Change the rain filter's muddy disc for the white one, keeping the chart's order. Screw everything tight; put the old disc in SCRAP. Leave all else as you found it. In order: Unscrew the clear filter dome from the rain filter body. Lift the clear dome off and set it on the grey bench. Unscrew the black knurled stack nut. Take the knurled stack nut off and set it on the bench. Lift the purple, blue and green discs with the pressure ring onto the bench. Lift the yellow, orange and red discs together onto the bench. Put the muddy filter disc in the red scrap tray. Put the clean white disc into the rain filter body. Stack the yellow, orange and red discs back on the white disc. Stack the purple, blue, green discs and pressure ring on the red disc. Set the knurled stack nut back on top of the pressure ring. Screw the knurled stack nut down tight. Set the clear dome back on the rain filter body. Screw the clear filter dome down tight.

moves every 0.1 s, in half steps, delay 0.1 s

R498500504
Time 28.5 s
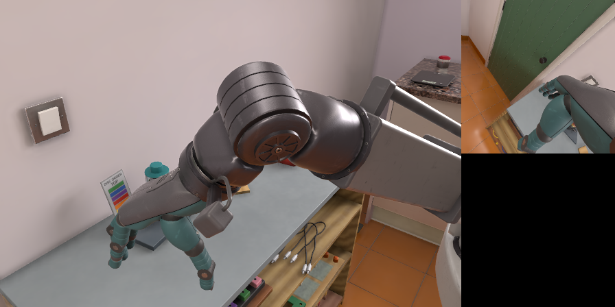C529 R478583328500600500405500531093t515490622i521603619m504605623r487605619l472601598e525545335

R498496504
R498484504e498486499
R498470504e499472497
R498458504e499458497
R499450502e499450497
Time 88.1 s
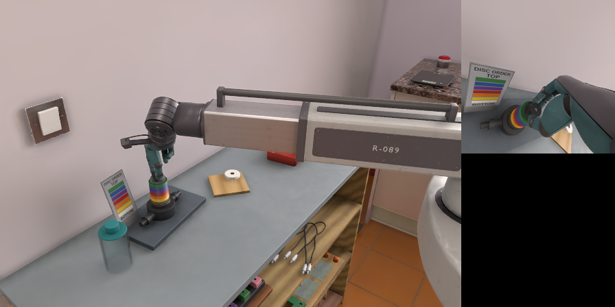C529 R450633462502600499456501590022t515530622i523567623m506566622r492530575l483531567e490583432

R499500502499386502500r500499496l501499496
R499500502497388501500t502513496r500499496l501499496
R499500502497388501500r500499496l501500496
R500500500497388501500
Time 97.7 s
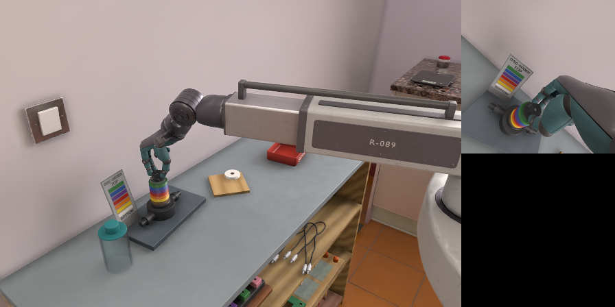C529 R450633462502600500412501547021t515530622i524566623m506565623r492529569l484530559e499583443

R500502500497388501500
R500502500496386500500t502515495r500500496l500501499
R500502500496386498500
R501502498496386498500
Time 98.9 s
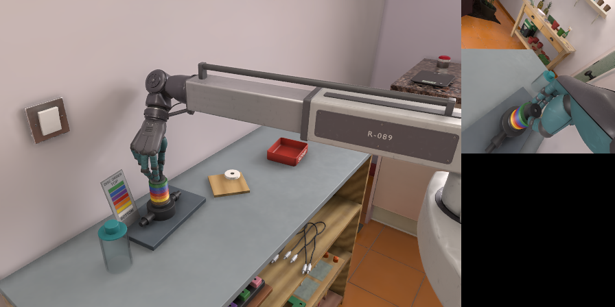C529 R450633462500600500472500404024t514527622i524567623m505565623r492528566l483531557e476583477

Rt501493500i500507500m500508500r500500503l500499504
Rt501493500r500501506l499500504
Rt501497500m501504500l499501507
R502500501500504500500i500501500l500500505
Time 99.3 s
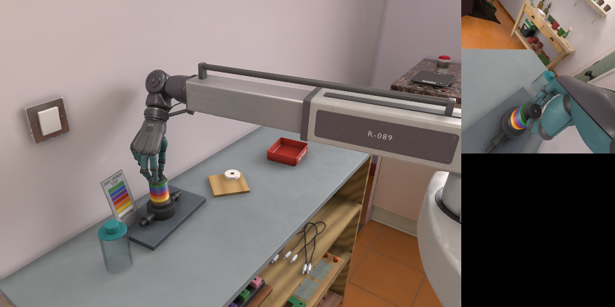C529 R450633462500600500472500404037t515521622i524573623m505573623r492528569l483531559e476583477

R502500501500510500500t500501500r499502506l500501507
R499500502500528500500t500501500
R499498502500550500500r500502504
R502498501500574500500r500501502l500501502
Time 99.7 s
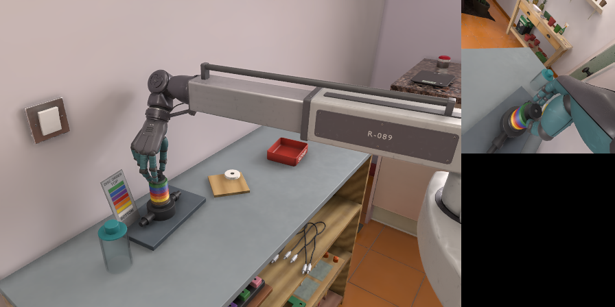C529 R450633462500600500463500407038t515521622i524574623m506574623r491530576l482532567e479583477

R502500501502596501500l500501502
R502500501502608501500l500500503
R500498500502612501500l500500501
R500498500501612503500l500500501
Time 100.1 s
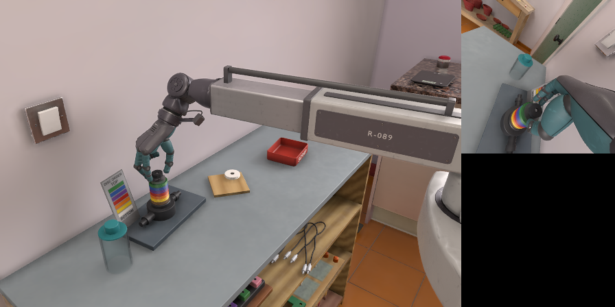C529 R450633462501600500415501448038t515521622i524574623m506574623r491531578l482532569e493583467

R500500500503614504500l500500501
R500500500504612502500
R498498499504612502500
R497498501504614502500
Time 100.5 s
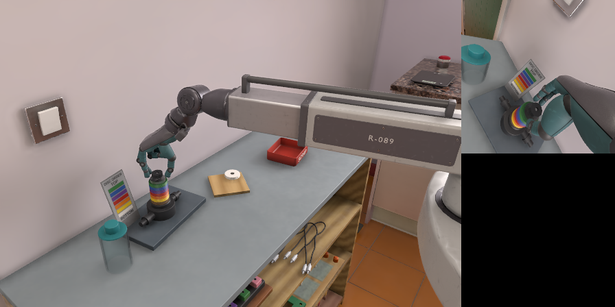C529 R451633462501600499403501525038t515521622i524574623m506574623r491531578l482532570e501583449

R497498501503614499500
R497498501503612499500
R496498503504612500500
R498500504503614499500
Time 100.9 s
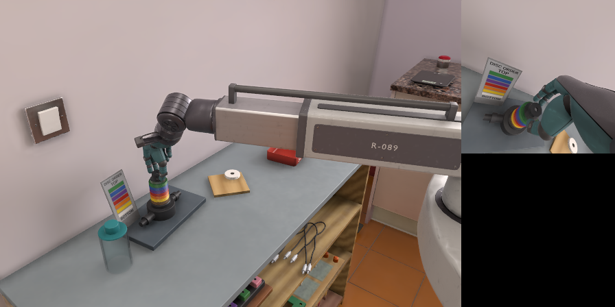C529 R450633461500600498452502588038t515521622i524574623m506574623r491531578l482532570e491583433

R499500502503614499500i500497500m500499500
R499500502501614498500t500504500i500493500m500495500
R499500502501616498500t500505500i500492500m500494500
R498500504502592496500t500505500i500492500m500494500
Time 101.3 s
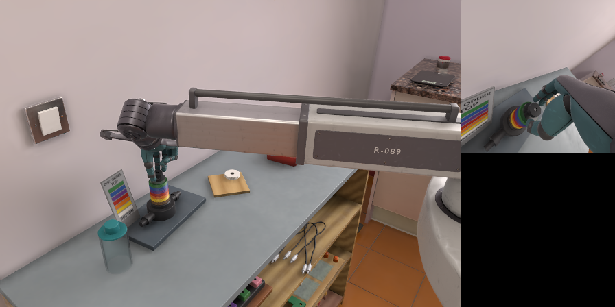C529 R450633461499600499531501595035t515522622i524571623m506573623r491531578l482532570e471583429

R499500502500558496500t500504500i500492499m500494500
R500500500499526497500t500504500i500497500m500494500
R500500500499502497500t500504500m500499500
R500500500499476497500t500504499i499496500m500497499
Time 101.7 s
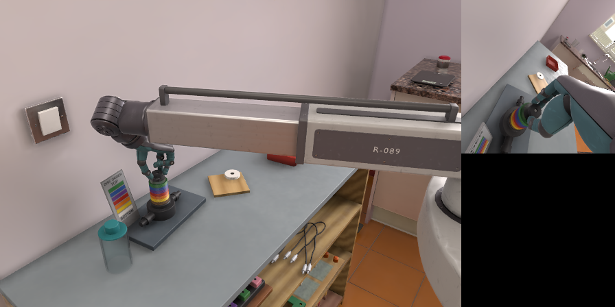C529 R450633462500600500570500571024t515527622i524565623m506566624r491531578l482532570e458583434

R500500500498452499500t501510497i499492499m500494498r500499496l501500498
R500500500500428500500t501515495i498489498m500491497l502499496
R500498500500408500500r500499496
R500498500500398500500m499492497r500499496l502500496
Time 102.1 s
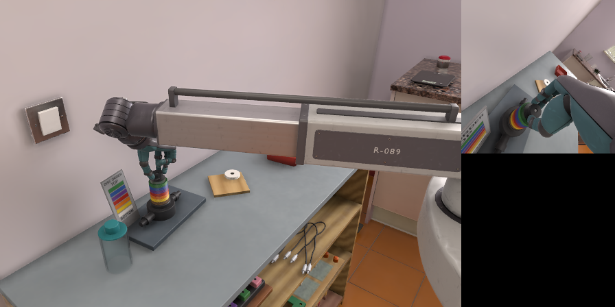C529 R450633462501600500546500589021t516528622i524564623m507565623r491531576l482532568e465583430

R501498498500394500500r500499496l502500496
R501500498500394500500i499491498r500499496l501499496
R503500499499394502500r500499496l501499496
R503500499497392501500r500499496l500499496
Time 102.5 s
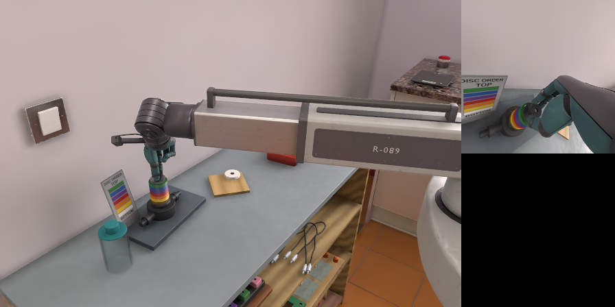C529 R450633462501600500474500597021t516529622i524564623m506565623r492530572l484531563e485583430

R503500499499394502500r500499496
R503500499499394502500r500499496l500500498
R502500501500392500500r500500496
R502500501498394499500
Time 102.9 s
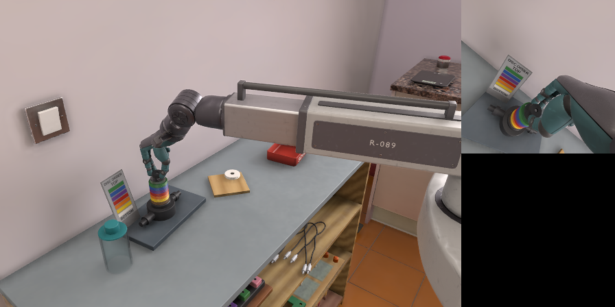C529 R450633462501600500414501551021t515529622i524564623m506566623r492528568l483530559e499583442

R502500501497392501500r500500497l500501499
R502502501497394501500
R502502501497392501500
R502502501498392499500r500501497
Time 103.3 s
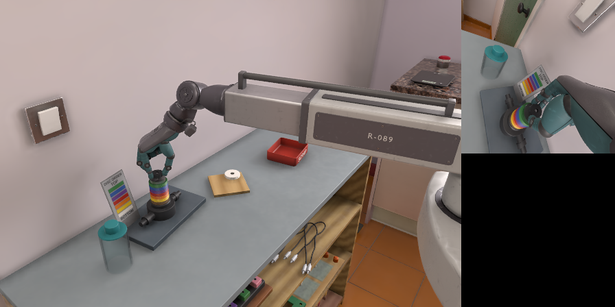C529 R450633462501600501402501478021t515529622i524563623m506565623r492528565l483531557e499583460

R499502502498392499500
R499498502496412498500
R501494503496444498500
R501494503498472499500
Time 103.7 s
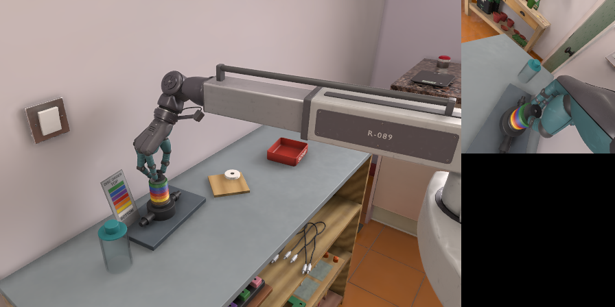C529 R450632462500600500441500420021t515528622i524562623m506564623r492529564l483531556e486583473

R499494502500490500500
hold
hold
R501498503t500511497i499495499m500495498r500500499
R501502503500502500500t500503499i500498499m500499499r500500499
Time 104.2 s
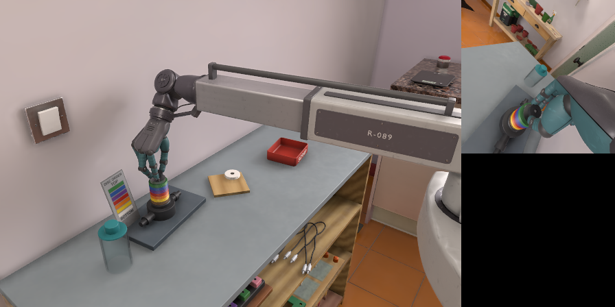C529 R450632462500600500451500413021t515528622i524562623m506564623r492529564l483531556e482583475

R501502503500508500500t500499500i500501500m500501500r499500500l500500499
R499502502500516500500r499500500l500500499
R500502500500534500500t500499500i500501500r500500499l500500501
R500502500500556500500t500499500m500501500r501500500l500500501
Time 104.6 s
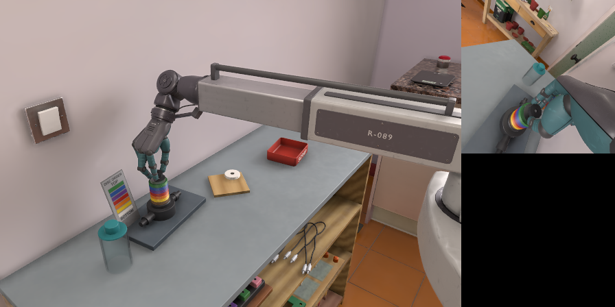C529 R450632462500600500444500417024t515526622i524564623m506566623r492529564l482531555e484583475

R502500501500580500500t500496500i500503500m500503500
R501500503502598501500t500494500i499510500m500508500r500500503l501499504
R499498502502606501500i499512499r499501506l501499507
R500498500502606501500t500498500i499508499m500504500l500500506
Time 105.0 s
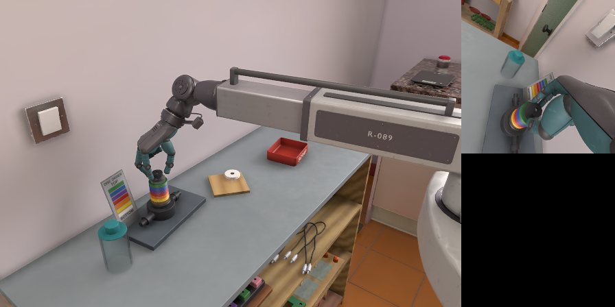C529 R450633462501600500407501464035t515522622i524571623m506572623r492529566l483530558e495583466

R500498500502606501500i500501500r499499506l500502509
R499500497504608502500t500501500r500500506
R498500499504608502500l500501505
R498498499504606502500i500499500r500501502
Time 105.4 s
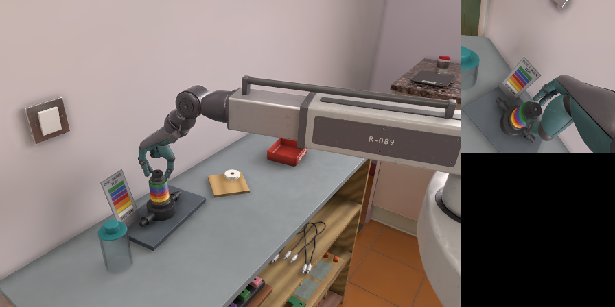C529 R450633462501600499408501539038t515521622i524574623m506574623r492529575l482532567e501583448

R498498499503608499500r500501502l500501502
R497500501503608499500l500501502
R497500501503608499500r499501501l500501502
R497500501503608499500t500502500i500498500m501497500l500500502
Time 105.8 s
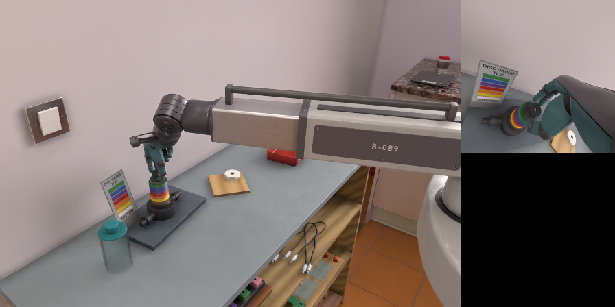C529 R450633462500600499461501592038t515521622i524574623m506574623r492530577l482532569e491583433

R497500501501608498500t500505500i500495500m501494500r500501500
R499500502502604496500t500505500i500495500m500494500
R499500502502574496500t500505500i500494500m500494500
R499500502502542496500t500504500i500494500m500494500
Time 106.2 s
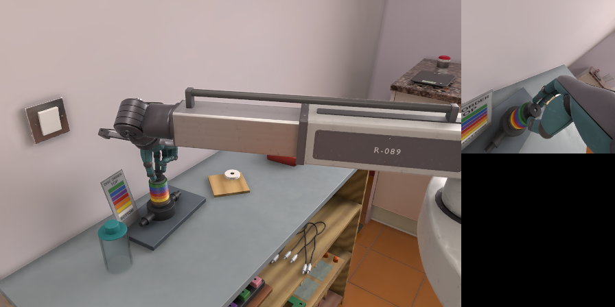C529 R450632462499600500533500594028t515526622i524569623m506568623r492532578l482532570e472583429

R500500500499514497500t500501500i500494500m500494500
R500500500499492497500t501499500m500499500
R499500502498466499500t501507498i499496499m499495498r500499499l501500499
R500500500498442499500t502515495i499493498m499492496r500499496l501499497
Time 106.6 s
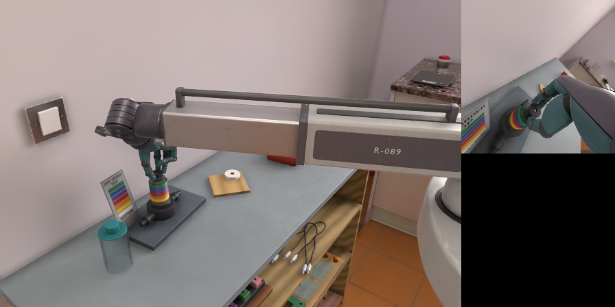C529 R450632462500600500539500592025t515526622i524565623m507565624r492532578l482532570e467583430

R500500500500418500500t502520493i498490497m499490495l502499496
R500500500500402500500r500499496l502499496
R500498500500394500500t501518494r500499496l502500496
R500498500499392502500r500499496l501499496
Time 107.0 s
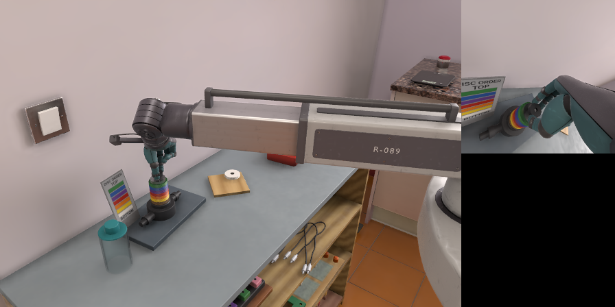C529 R450633462501600500479500598021t516529621i523565623m505564623r492530574l483531566e481583429

R500500500499392502500i499489498r500499496l501499496
R500500500497392501500r500499496l501499496
R500500500498392499500t500517495r500499496
R500500500497392501500m501490497r500499496l500500498
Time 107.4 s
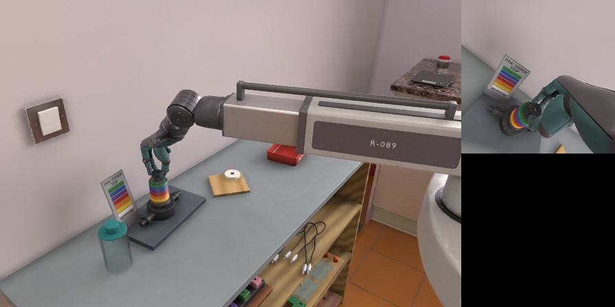C529 R450633462501600500417501555021t515529621i524566623m505565623r492529570l484530561e497583439

R500500500497392501500t501516495r500499496
R500502500497392501500
R500502500497390501500r500500497l501501499
R500502500496390498500
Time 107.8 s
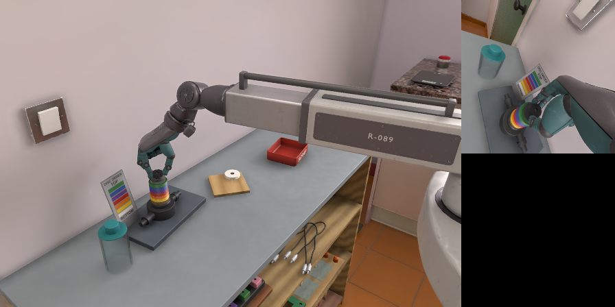C529 R450632462501600501402501481021t513529622i524565623m507565623r492528567l483530559e500583456

R500502500496392498500
R500502500496396498500m499489496r499500497l500501499
R500498500496424498500
R500494500496454498500t504518494
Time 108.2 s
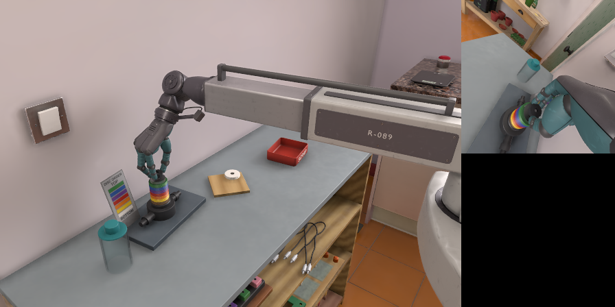C529 R450632462500600501440501420021t513528622i524564623m506565623r492528565l483531557e488583472

R500494500498480499500
Rt503515495i499492498m500492497
Rt502513496i499493498m500493497r500501499
Rt502514496
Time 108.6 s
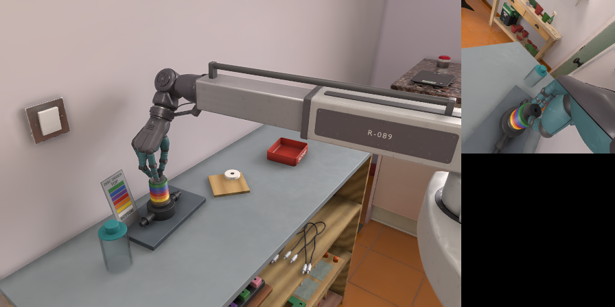C529 R450631462500600500451500413022t514528622i524564623m506564623r492528564l483531556e483582475

Rt503517495i498492498m500492497
R500494500500512500500
R500488500500522500500t503518494i498491498m500491497
R502474501500530500500t502519494
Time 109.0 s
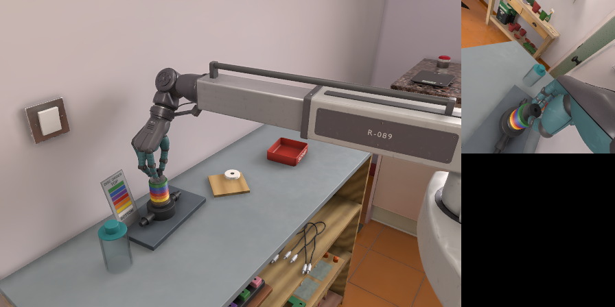C529 R450631462500600500447500415022t514528622i523565623m506564623r492529564l483531556e483582475

R502462501500534500500
R515456501500536500500t502516495i499491498m499493497
R533462500500538500500t501512496i499492498m499494497
R557484501500538500500t501513496m500493497
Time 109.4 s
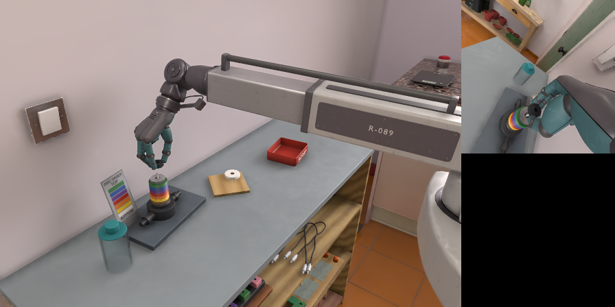C529 R452623462501600500428500431021t515528622i524565623m506564623r492529564l483531556e490576472

R577510502500536500500t502515495i499491498m500492497
R581544502500534500500t502518494i499491498
R575572501502532501500i499490498
R564588502502526501500m500491497
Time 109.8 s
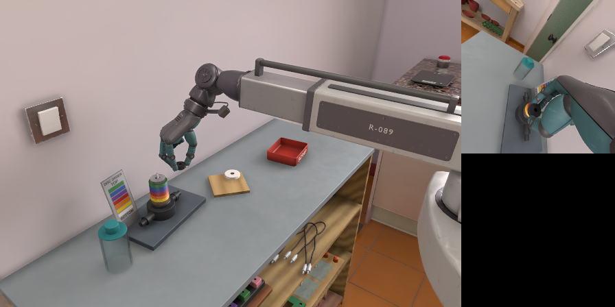C529 R468628462500600500412500452021t515528622i524565623m506564623r492529564l483531556e509577466

R557596501500524500500
R555598502501522498500
R553596501501522498500
R544588501500518500500
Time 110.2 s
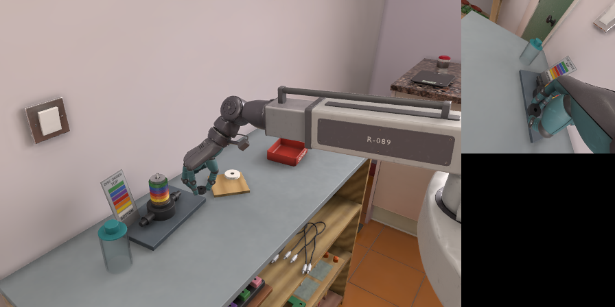C529 R480648462500600500405500468021t515528622i524564623m507564623r492529564l483531556e524594461

R533578500500514500500
R517558502
R506542501
R500528500t501515495i498491498m499493497
